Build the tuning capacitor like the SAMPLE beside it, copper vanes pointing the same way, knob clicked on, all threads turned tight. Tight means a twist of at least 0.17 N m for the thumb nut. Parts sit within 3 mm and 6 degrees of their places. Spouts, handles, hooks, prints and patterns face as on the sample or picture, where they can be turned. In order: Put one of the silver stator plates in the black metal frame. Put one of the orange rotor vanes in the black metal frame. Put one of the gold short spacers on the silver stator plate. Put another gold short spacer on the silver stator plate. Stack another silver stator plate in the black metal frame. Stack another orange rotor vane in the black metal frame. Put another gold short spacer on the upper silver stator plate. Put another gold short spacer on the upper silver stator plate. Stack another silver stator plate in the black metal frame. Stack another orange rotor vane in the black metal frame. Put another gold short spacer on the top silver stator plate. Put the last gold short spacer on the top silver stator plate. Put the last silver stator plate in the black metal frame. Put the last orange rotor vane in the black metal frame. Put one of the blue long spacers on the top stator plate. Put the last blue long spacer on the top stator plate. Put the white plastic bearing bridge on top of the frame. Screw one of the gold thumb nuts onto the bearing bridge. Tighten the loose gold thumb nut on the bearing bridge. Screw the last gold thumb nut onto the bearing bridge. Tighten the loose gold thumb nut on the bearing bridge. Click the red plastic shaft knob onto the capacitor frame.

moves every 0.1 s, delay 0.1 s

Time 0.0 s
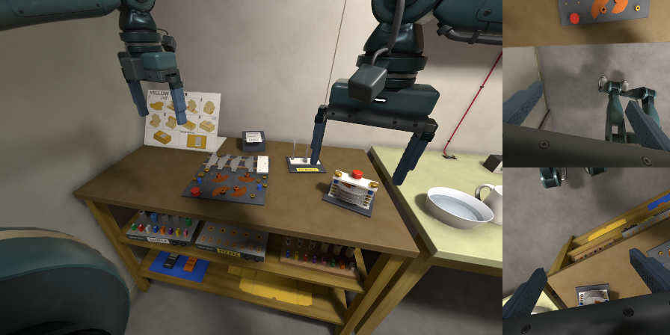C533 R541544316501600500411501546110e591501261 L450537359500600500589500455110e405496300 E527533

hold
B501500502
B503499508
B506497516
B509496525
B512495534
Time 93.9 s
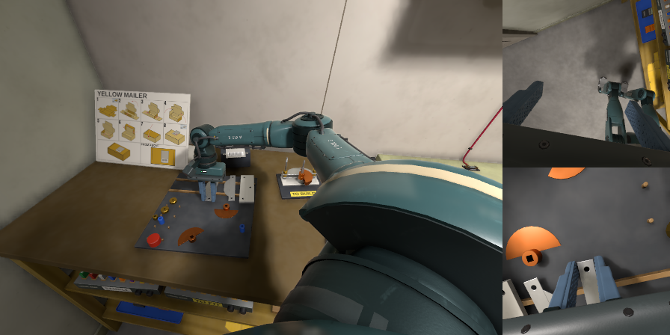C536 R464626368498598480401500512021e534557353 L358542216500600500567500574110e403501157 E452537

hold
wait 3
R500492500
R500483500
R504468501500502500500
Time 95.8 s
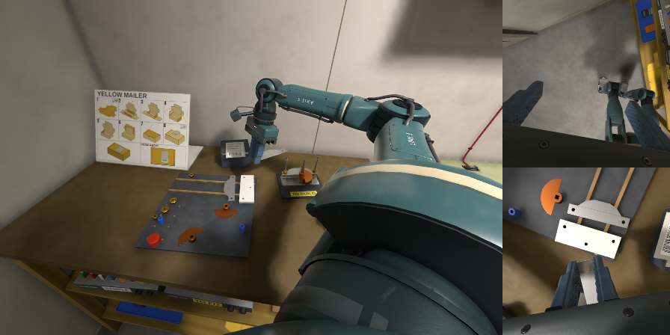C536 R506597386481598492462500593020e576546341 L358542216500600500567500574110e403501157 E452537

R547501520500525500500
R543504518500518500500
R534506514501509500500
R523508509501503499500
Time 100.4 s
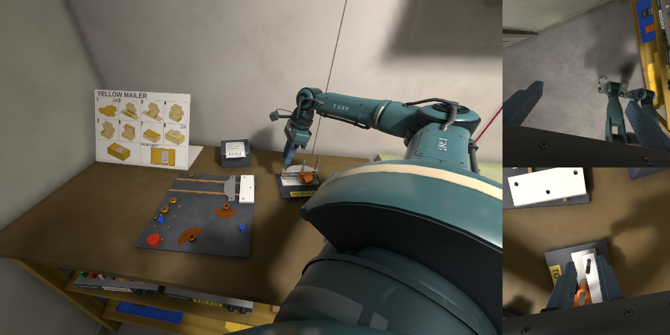C536 R528600393478598499494500600027e585544333 L358542216500600500567500574110e403501157 E452537

R466486471500498500500
R461497466500497500500
R459505463499497500500
R459507463499496500500
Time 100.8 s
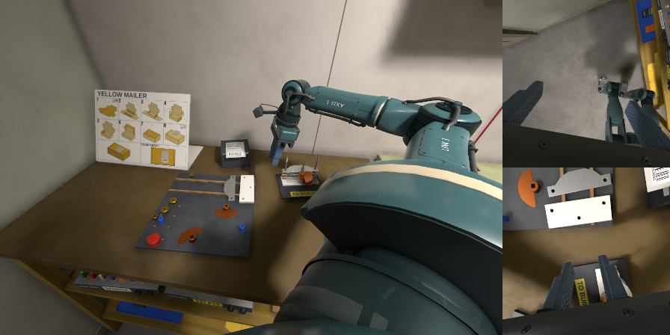C536 R512597380479598498491500600033e584545335 L358542216500600500567500574110e403501157 E452537

R460509464500495500500
R460510464500495500500
R460510464500496500500
R459510464500496500500
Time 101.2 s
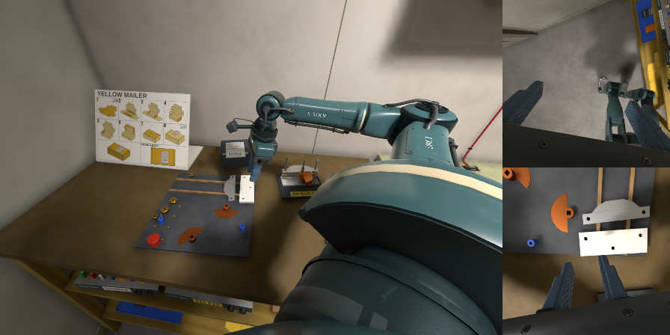C536 R495601365479598497484500599033e578547340 L358542216500600500567500574110e403501157 E452537

R459510464500495500500e474506517
R460510464499495500500e469505517
R460511465500496500500e466507516
R460512465500496500500e462510515
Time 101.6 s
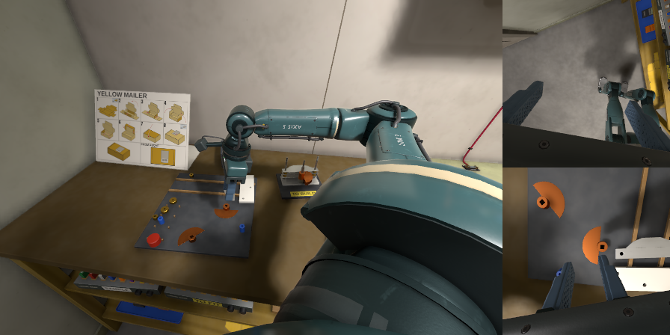C536 R478605350480598496478500597033e565549347 L358542216500600500567500574110e403500157 E452537

R460515465500496500500e459509514
R462516466500497500500
R467518471500498500500
R474518477
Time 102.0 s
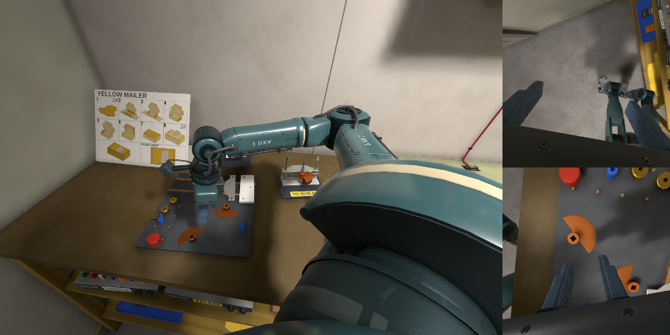C536 R462612335480598495473500596033e547554352 L358542216500600500567500574110e403501157 E452537

R485517486
R493513493
R498507498
hold
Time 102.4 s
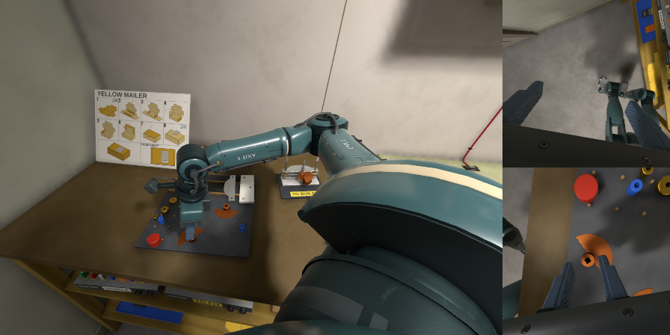C536 R458618331480598494473500596033e542557352 L358542216500600500567500574110e403501157 E452537

hold
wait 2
R500504501
R500508501500499500500
R500511501
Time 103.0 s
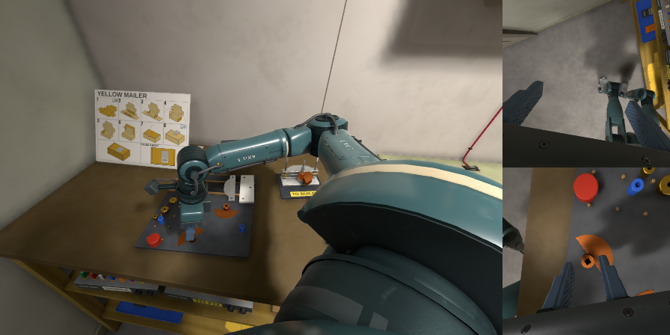C536 R458619332480598494472500596033e542558352 L358542216500600500567500574110e403501157 E452537

R500512500
R500513500
R500511500
R500508500
